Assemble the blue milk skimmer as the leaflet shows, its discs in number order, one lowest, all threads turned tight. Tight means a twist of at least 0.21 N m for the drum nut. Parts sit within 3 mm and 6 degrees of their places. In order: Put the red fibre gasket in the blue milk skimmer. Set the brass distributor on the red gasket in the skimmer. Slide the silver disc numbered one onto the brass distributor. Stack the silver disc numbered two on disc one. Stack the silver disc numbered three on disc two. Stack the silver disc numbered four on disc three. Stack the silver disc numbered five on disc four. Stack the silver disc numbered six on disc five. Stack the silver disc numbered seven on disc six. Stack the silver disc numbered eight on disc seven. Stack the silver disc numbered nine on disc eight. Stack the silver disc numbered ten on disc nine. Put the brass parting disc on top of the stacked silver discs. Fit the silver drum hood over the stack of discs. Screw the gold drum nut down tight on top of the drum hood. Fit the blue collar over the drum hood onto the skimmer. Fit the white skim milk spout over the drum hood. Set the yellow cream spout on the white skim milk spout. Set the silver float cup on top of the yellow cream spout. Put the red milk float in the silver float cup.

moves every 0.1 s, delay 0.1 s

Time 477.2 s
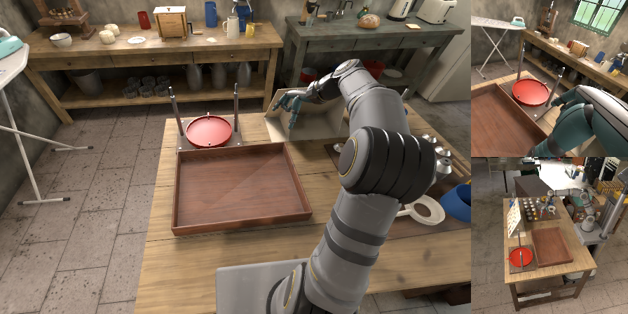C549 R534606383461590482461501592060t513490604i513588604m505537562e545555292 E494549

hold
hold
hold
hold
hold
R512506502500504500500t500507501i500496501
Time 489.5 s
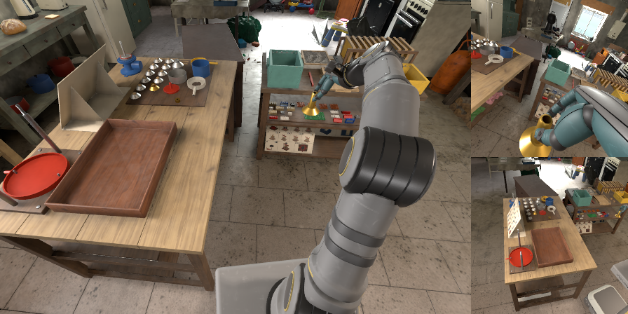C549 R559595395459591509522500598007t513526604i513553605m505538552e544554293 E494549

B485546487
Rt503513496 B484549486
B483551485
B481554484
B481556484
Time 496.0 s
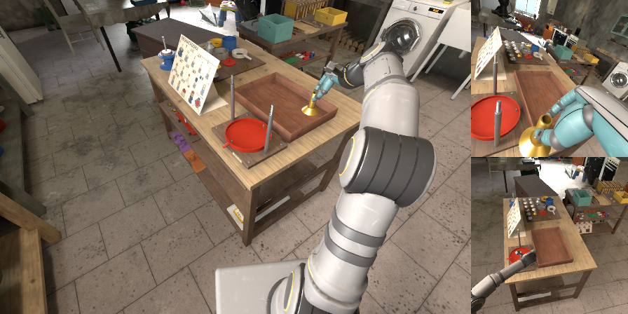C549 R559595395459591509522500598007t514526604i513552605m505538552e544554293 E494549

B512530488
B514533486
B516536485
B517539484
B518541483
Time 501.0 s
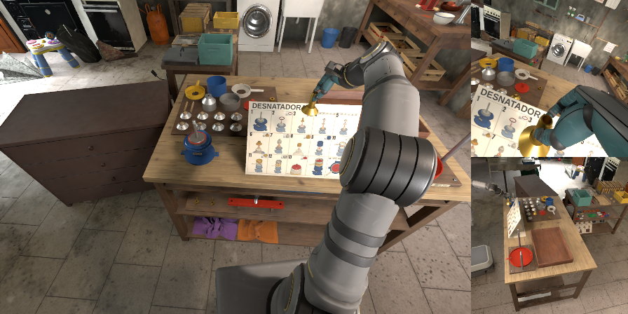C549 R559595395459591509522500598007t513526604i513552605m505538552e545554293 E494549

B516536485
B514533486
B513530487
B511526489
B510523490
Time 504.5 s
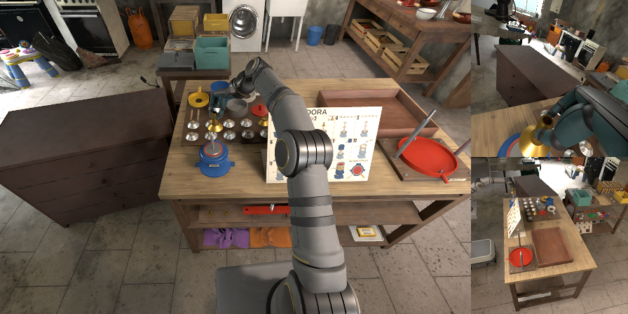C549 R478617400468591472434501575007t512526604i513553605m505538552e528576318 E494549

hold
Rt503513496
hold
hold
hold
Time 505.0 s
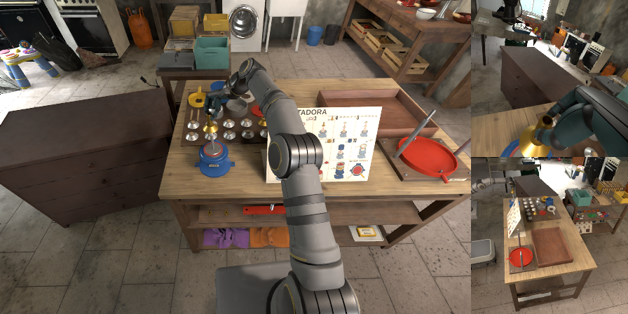C549 R475618400469590471432500573007t513526604i513552605m505538552e527579320 E494549

hold
R501498500
hold
hold
R501499499
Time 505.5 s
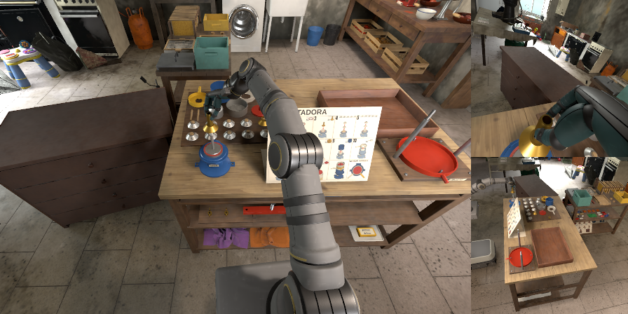C549 R475617400469590471432500573007t513526604i513552605m505538552e527579320 E494549

hold
hold
hold
R501504500
R501510501501500500500
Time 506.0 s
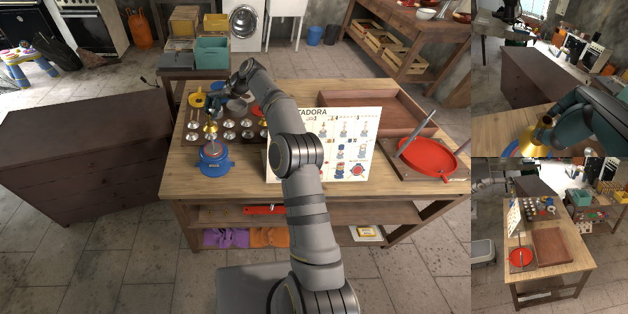C549 R475617400469590471432500573007t513526604i513552605m505538552e527579320 E494549

R501513501
R501514501
R501516500
R501521500
R501533499
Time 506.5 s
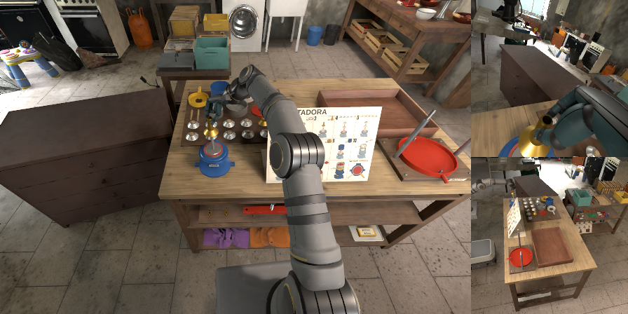C549 R475623400469591472432500573007t513526604i513552605m505538552e527579320 E494549

R501544500
R501548500
R501544500
R501534500
R500524499
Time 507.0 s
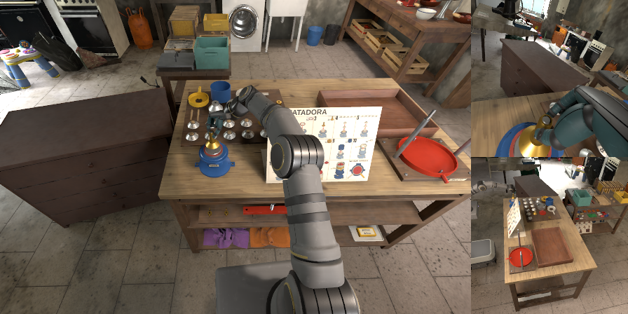C549 R475640400469591471432500573007t513526604i513552605m505538552e528582322 E494549

R500514499
hold
R501501500
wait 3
Rt500507498i501493498
Rt499500500i500499500
Rt500499500i500501500
Rt500498500i500502500
Rt500498500i500502500
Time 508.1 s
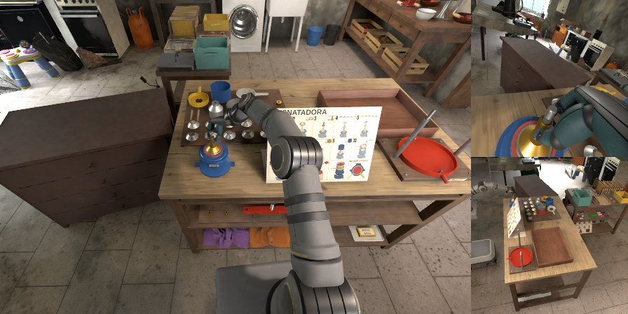C549 R475645400469591472432500573009t513524604i513554605m505538552e529584323 E494549

Rt500497500i500502500
Rt500494500i500506500m500499504
Rm500498506
Rm500499507
Rm500500505
R501494500i500501500m500501504
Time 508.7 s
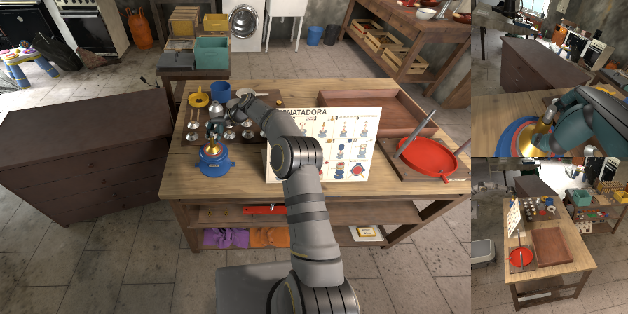C549 R475645400469591472432500573018t513518604i513561605m505536559e529584323 E494549

R501485500
R501472500m500500502
R500460500
R500456500
R500460500
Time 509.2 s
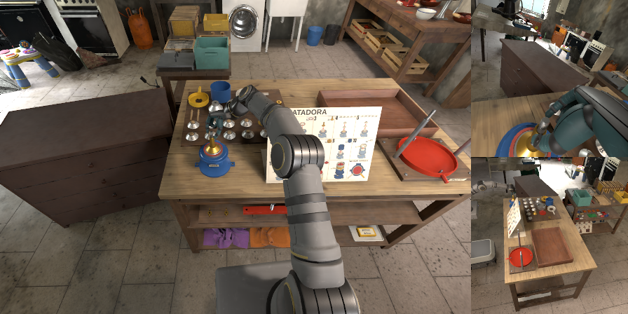C549 R475636400469591472432500573019t513517604i513562605m505536562e528582321 E494549

R501471499
R501484499
hold
hold
hold
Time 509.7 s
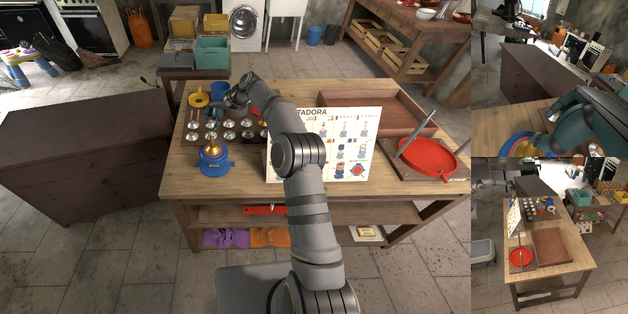C549 R475627400469591472432500573019t513517604i513562605m505536562e528579320 E494549

hold
B505505499
B514513497
B524522494
B533529492
B541536490
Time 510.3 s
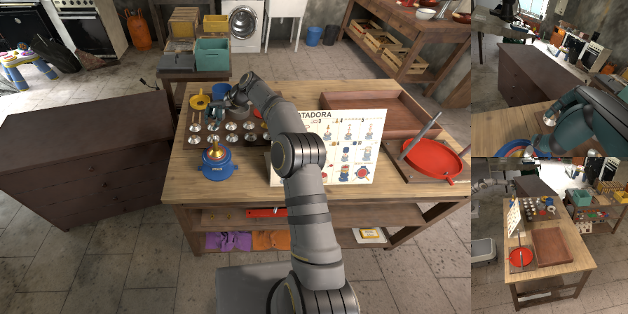C549 R475627400469591472432499573019t513517604i513562605m505536562e529579319 E494549

B547541489
B550545488
B551545488
B549544489
R501499500 B545541490
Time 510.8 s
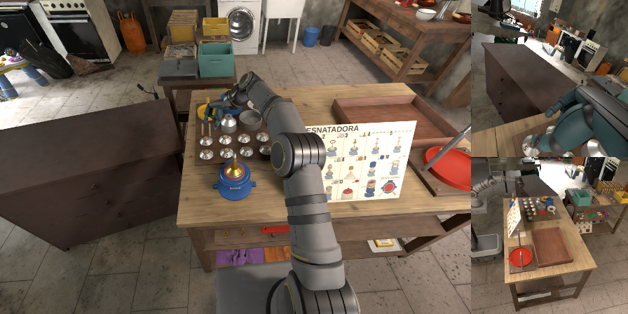C549 R475627400469591472432500573019t513517604i513562605m505536562e530579318 E494549

B539536491
B532528492
B523520494
B512511497
hold
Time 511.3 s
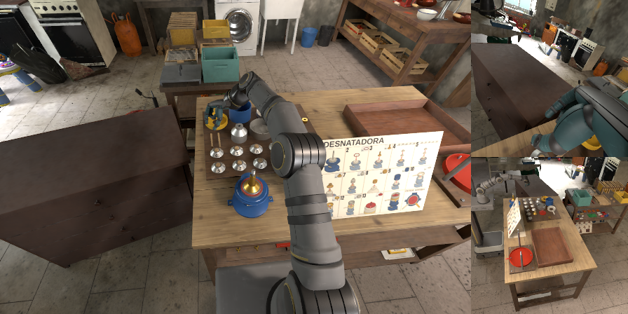C549 R475628400469591471432500573019t513517604i513562605m505536562e529579319 E494549

hold
hold
hold
hold
hold
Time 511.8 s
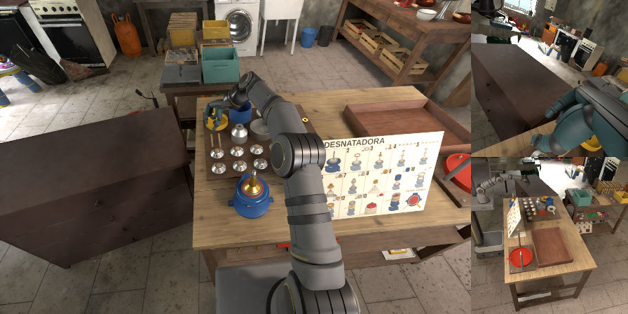C549 R475627400469591472432500573019t513517604i513562605m505536562e528579320 E494549

R502501500t500499500i500501500
R507508504500503500500t500493500i500507500
R514518508500507500500t500487500i500512500
R524531514500512501500t500483500i500516500
R532541518500516501500t500485500i500514500
R537548521500519501500
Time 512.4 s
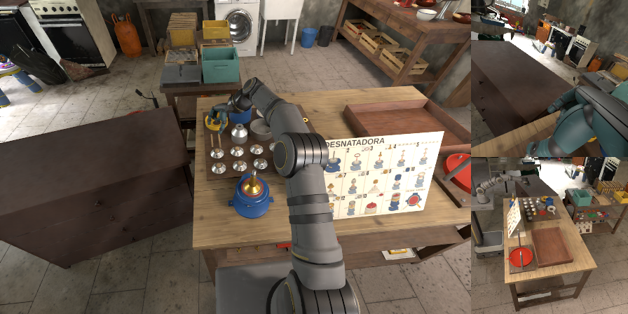C549 R480634403466591474438499578040t513504605i513576605m505536562e529580320 E494549

R538551522500519501500
R538553522501519501500
R537553521501519501500
R532554518501516500500
R525553513500513500500
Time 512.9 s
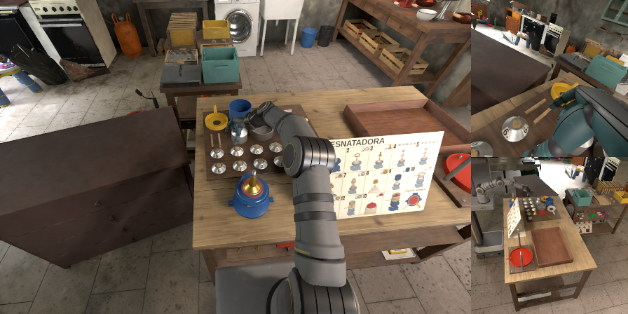C549 R494655412459590484461498592050t513497604i513582605m505536562e535586323 E494549

R516547509500508500500
R509538505500505500500
R504523502
hold
hold
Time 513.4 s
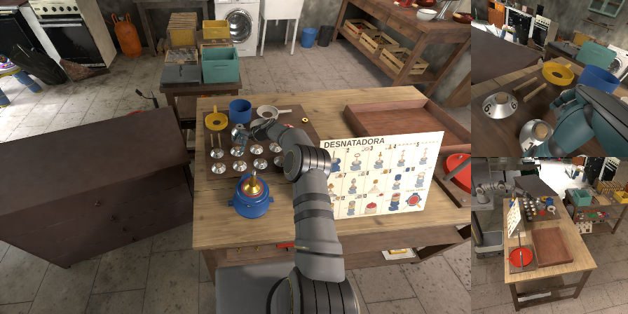C549 R500671415458590488470499595050t513497604i513582605m505536562e538596327 E494549

R500500500
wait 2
R501508499
R501515499501500500500
R501520499
R501518500
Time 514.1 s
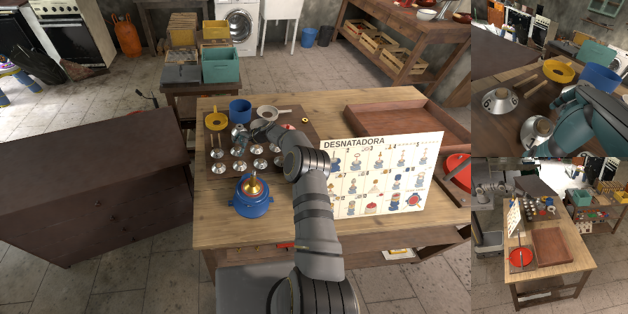C549 R500674415458590488470498595050t513497604i513582605m505536562e538597327 E494549

R501512500
hold
hold
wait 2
Rt500506500i500495500
hold
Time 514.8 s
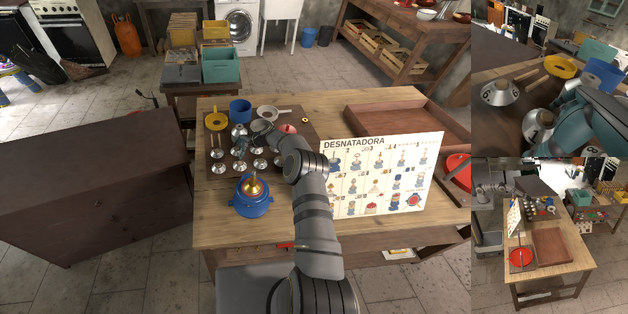C549 R500678415458590489470498595050t513497604i513581605m505536562e539601328 E494549

Ri500495500
Rt500505500i500495500
Rt500502500i500497500
Rt500502500
Ri500498500
Rm500500499
R500498499t500502500i500497500m500500498
R500495500
R500494500
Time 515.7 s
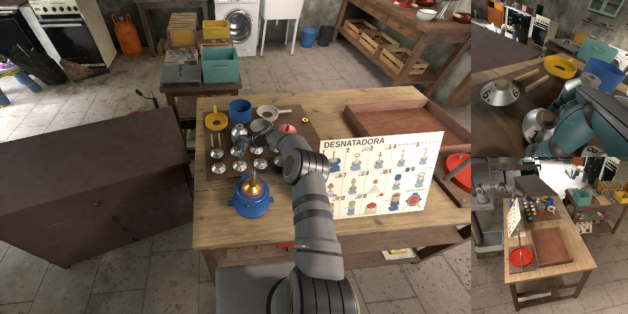C549 R500678415458590489470498595038t513504604i513574605m505537561e539600328 E494549

hold
hold
hold
hold
R501487500
R501474499
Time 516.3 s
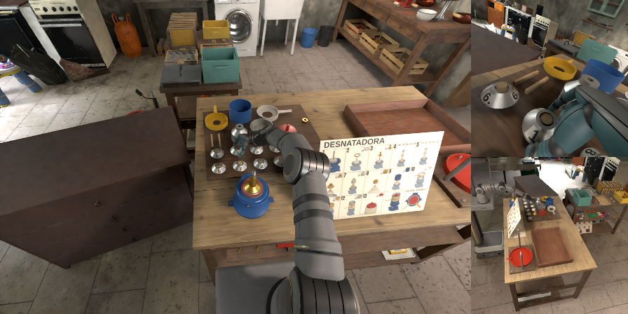C549 R500677415458590489470498595038t513504604i513573605m505536560e539599327 E494549

R502459495
R503452489500499500500
R506449476500496500500
R508450464500494500500
R511452453499492500500
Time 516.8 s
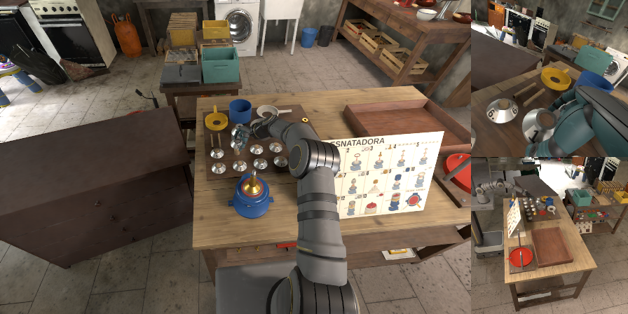C549 R500662412458590489469497595038t513504604i513573605m505536560e540587324 E494549

R512455448499491500500
R512456445499490500500
R512457444499490501500
R512459444499490500500
R512461443499490500500e497462453
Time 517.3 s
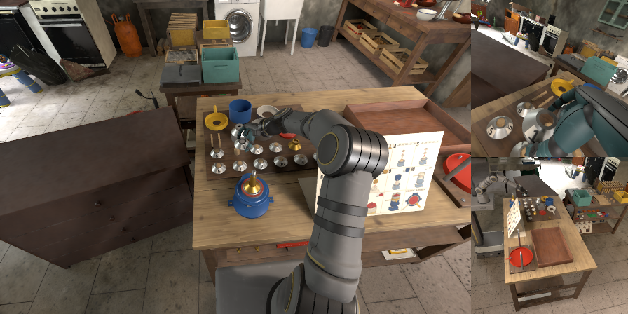C549 R505644392460590484458497591038t513504604i513573605m505536560e546566309 E494549

R513467440499489500500
R513475437499489501500
R514487436499489501500
R513498440499489500500
R511509453499491500500
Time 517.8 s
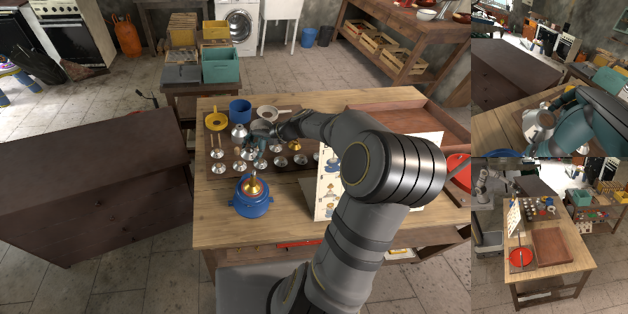C549 R510632367462590479446497584038t513504604i513573605m505536560e544552289 E494549

R507516469
R504515484
hold
hold
R500501500
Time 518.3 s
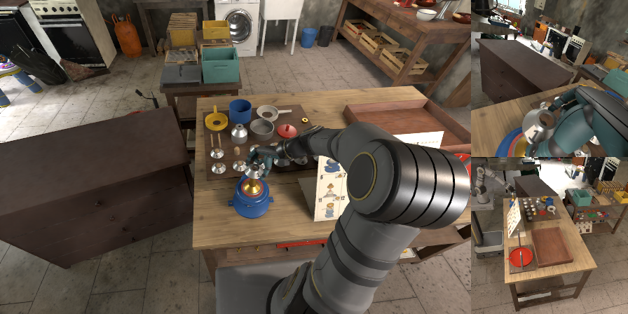C549 R513636354464590476440497580038t513504604i513573605m505536560e543550283 E494549

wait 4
R500500501
hold
hold
R499509501
R499518501
R499528500
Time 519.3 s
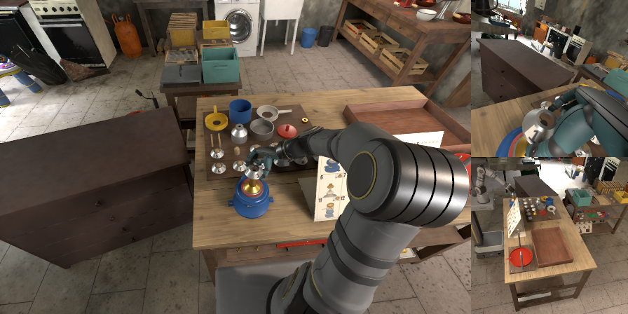C549 R513637354464590476440498580038t513504604i513573605m505536560e543550284 E494549

R500532500
R500536500
R500537500
R500533500
R500525500
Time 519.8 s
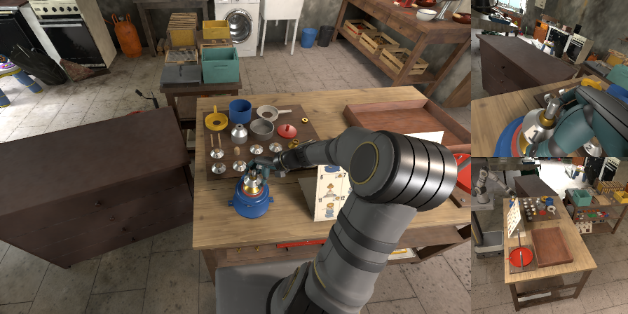C549 R512650354464590475440498580038t513504604i513573605m505536560e548554292 E494549

R500515500
hold
hold
hold
hold
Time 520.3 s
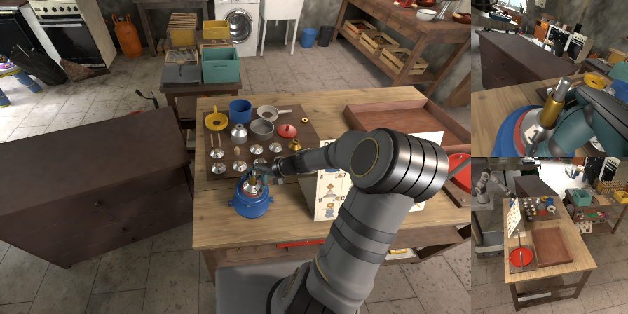C549 R512656354464590475440498580038t513504604i513573605m505536560e551557295 E494549

Rt500501500i500499500
Rt500499500i500501500
Rt500498500i500502500
Rt499498500i500502500
Rt499497500i500503500
Rt499494500i500506500
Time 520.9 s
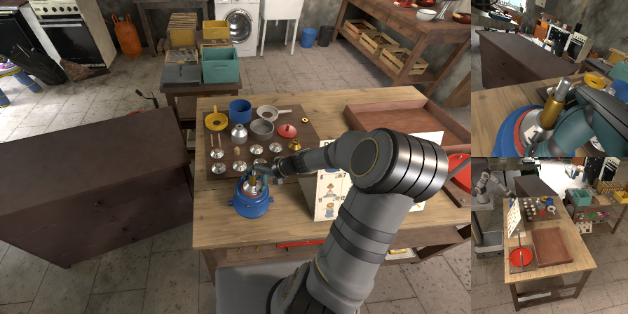C549 R512656354464590475440498580040t514503604i513575605m505536560e551557295 E494549

Rt499492500i500506500m500500501
Rt499495500m500500502
Rt500499500
R501498501
R501488501
R501475501t500501500
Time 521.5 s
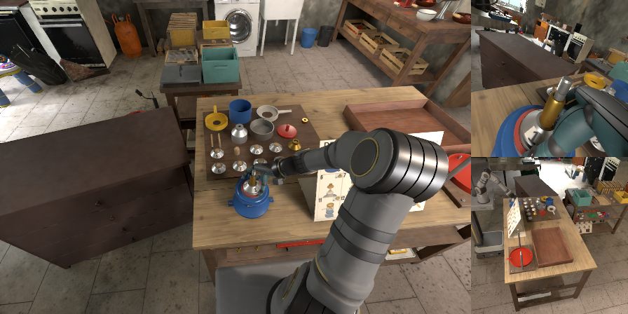C549 R512656354464590475440498580050t513496604i512581605m505536562e551557295 E494549

R500460500
R500450500
R500444501
R500444504499502500500
R501451513498507499500
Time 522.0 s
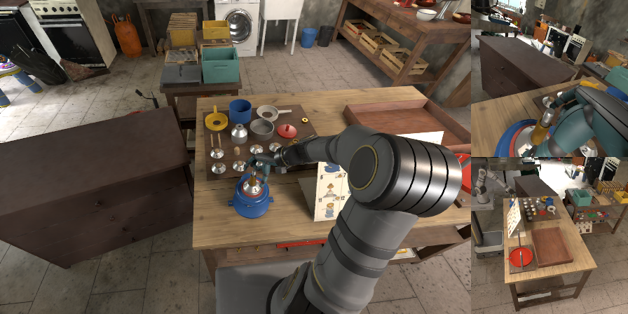C549 R512641354464590476440498580049t513497604i513581605m505536562e545551286 E494549

R502461523497513498500
R503475533496517498500
R503485538495520498500
R503492540495522498500
R502494541495523498500
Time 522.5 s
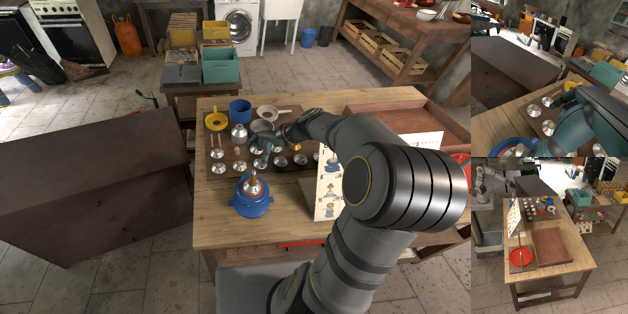C549 R513626363463590478454503589049t513497604i513581605m505536562e541549282 E494549

R502496539495523498500
R503497538495523498500
R503498536496523499500
R504500534496523499500
R504501531497524500500
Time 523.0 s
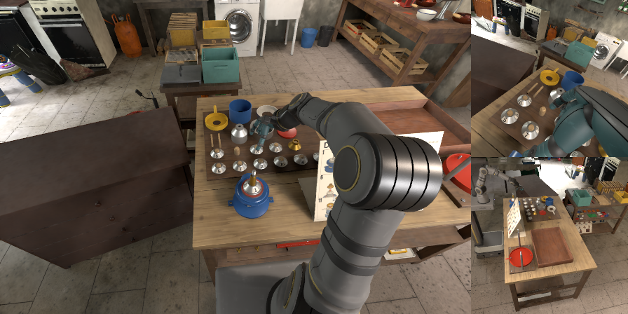C549 R514625379459590483484511598049t513497604i513581605m505536562e541552289 E494549

R504503528497524500500
R504505525498524500500
R504506523498524500500
R504508520499524500500
R504509517499525500500
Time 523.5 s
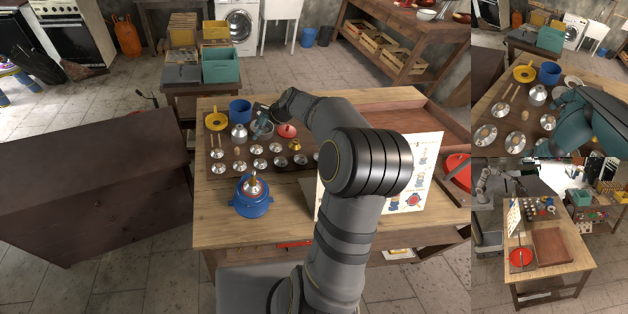C549 R515626391455589493517516597049t513497604i513581605m505536562e537554294 E494549

R504511514500525500500
R505512512501525500500
R505514509502525499500
R505516506502525499500
R504517503502525498500
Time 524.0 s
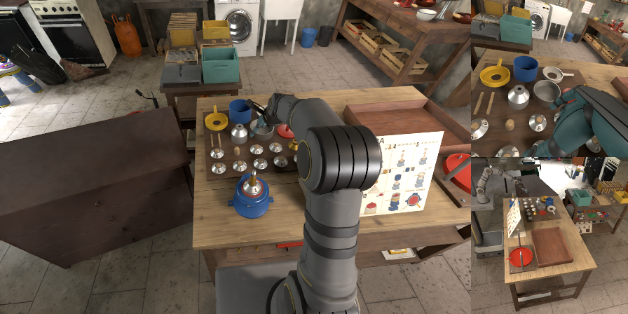C549 R517631397455589509549516586049t513497604i513581605m505536562e530555297 E494549

R504519502502525498500
R504520500502525498500
R504521498502526497500
R504521497503526497500
R504520497503526496500
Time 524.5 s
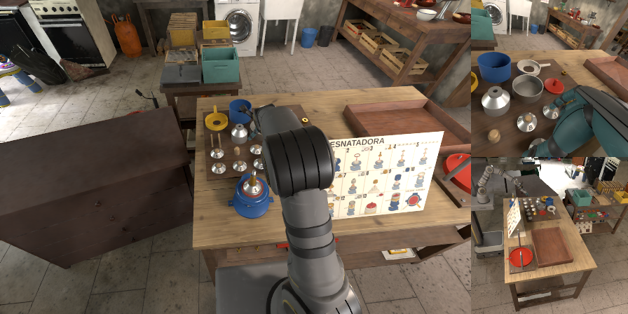C549 R519639398463590525576513564049t513497604i513581605m505536562e517558298 E494549

R504520497503525496500
R504520498502525496500
R504521498502525496500
R504522498502526496500
R504522497501526496500
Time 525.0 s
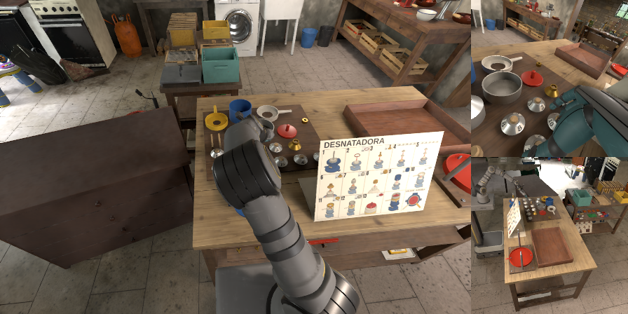C549 R521647398480590538594507534049t513497604i513581605m505536562e501568299 E494549

R504522497501525496500
R504522497500525496500
R504524498500525496500
R504530498500524496500
R504538499500521497500
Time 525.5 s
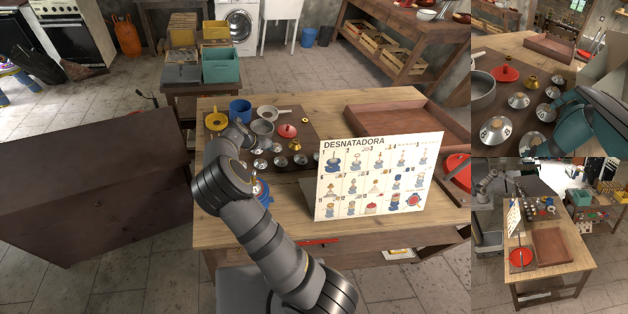C549 R523656397499590543600501499049t513497604i513581605m505536562e491582303 E494549

R503540499500515498500
R502537499500509499500
R502524499
hold
R501504500
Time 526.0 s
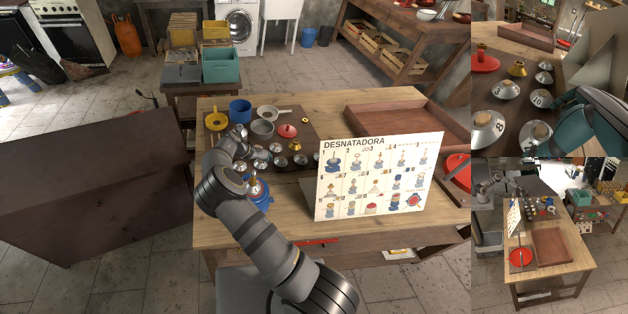C549 R524670396512590542598498478049t513497604i513581605m505536562e490596309 E494549

hold
hold
hold
R501507500
R502514500
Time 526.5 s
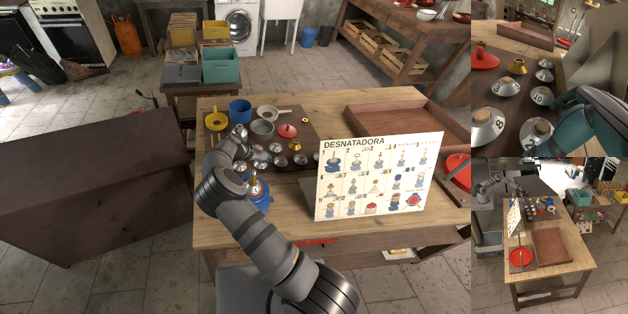C549 R524672396511590542598498478049t513497604i513581605m505536562e490596310 E494549

R502519500
R501518501
R501512500
hold
hold
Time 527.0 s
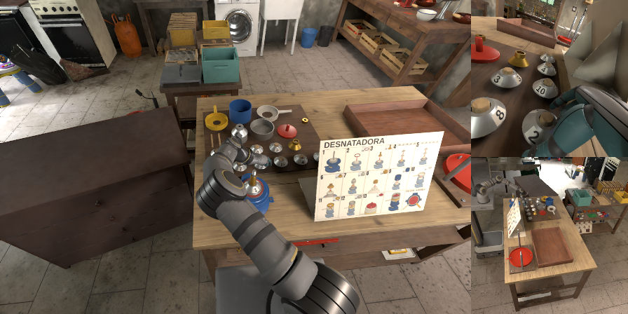C549 R525678396511590542598498478049t513497604i513581605m505536562e490600311 E494549

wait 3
R500499500
hold
hold
R501499501
Rt500503500i500497500
Rt500505500i500494500
Rt500505500
Rt500505500i500495500
Rt500501500i500498500
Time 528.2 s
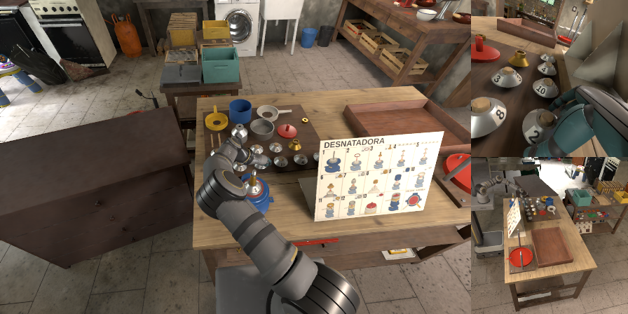C549 R525678396511590542598498478042t513502604i513576605m505536562e490600311 E494549

Rt500502500i500497500m500500499
Rt500502500
Rm500500498
Rt500502500i500498500
R501497500i500497500
R501494500t500502500
hold
Rt500503500i500498500
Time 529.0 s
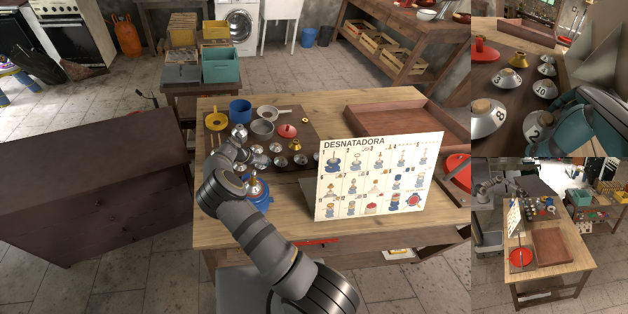C549 R525677396511590542598498478037t513505604i513572605m505536560e490600311 E494549

Rt500501500i500501500m500500502
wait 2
Rt500495500i500505500
Rt500491500i500509500
hold
Ri500505500
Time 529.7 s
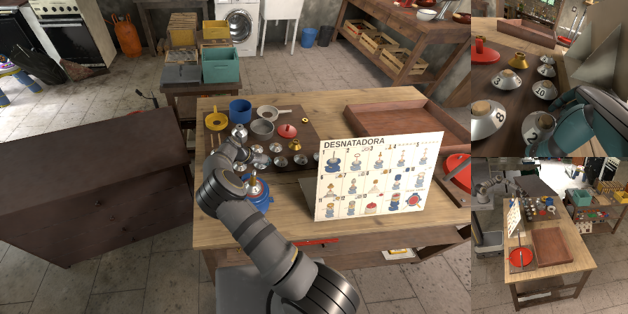C549 R525676396511590542598498478042t513502605i513576605m505536562e490599311 E494549

hold
hold
R500496500
R500491500
R501486500
R501484500
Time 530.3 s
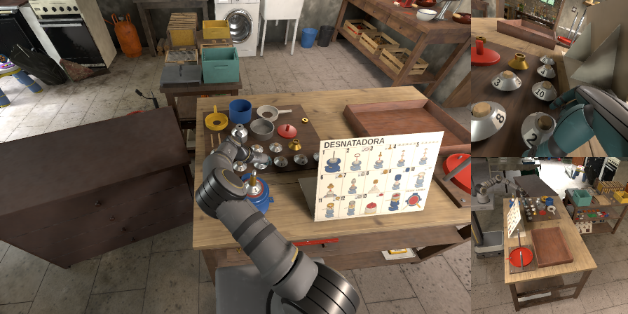C549 R524675396511590542598498478049t513497604i512582605m505536562e490599310 E494549

R501487500
hold
hold
hold
hold
R501508500
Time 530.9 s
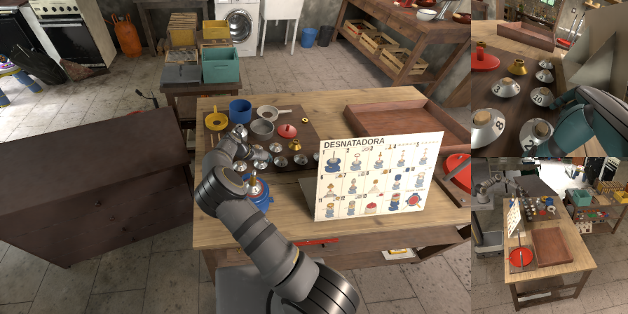C549 R524671396511590542598498478049t513497604i512582605m505536562e490596310 E494549

R501516500
R501520500
R500518500
R500512500
hold
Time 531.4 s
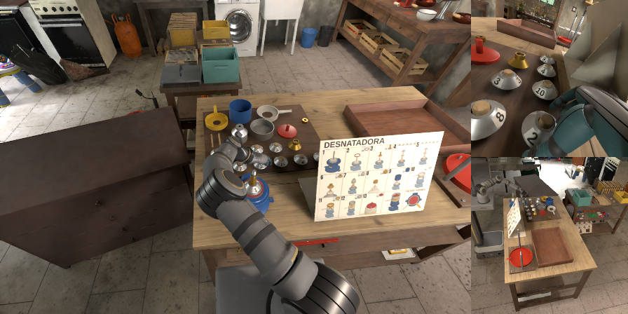C549 R524677396511590542598498478049t513497604i512582605m505536562e490599311 E494549

R501502500
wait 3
Rt500503500i500497500
Rt500506500i500495500
Ri500495500
Rt500505500i500495500
